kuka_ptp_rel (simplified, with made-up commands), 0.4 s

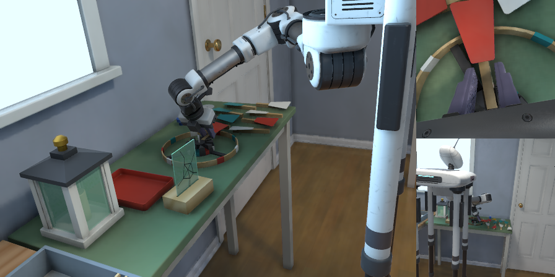R joints 61 97 -113 108 -113 91 141, 696 -209 33, 0 -55 -84, -100 1 0, 24. Torso joints 658. Base. Camera 62 858 565, 47 -79 -40, -88 -47 -11

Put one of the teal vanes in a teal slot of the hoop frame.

PTP_REL {A1 1.14, A2 1.92, A3 3.31, A4 -0.51, A5 4.53, A6 2.18, A7 -0.23}
